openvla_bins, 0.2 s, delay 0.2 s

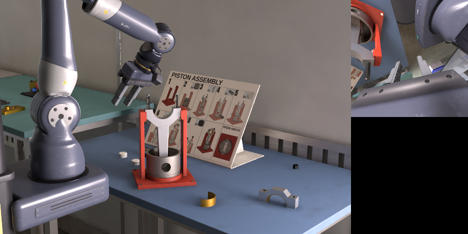R -158 -47 1626, -52 78 35, -57 -2 -82, 44. Base. Camera 624, 0 -97 -25

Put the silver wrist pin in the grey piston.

123 137 165 95 140 85 102 128 128 128
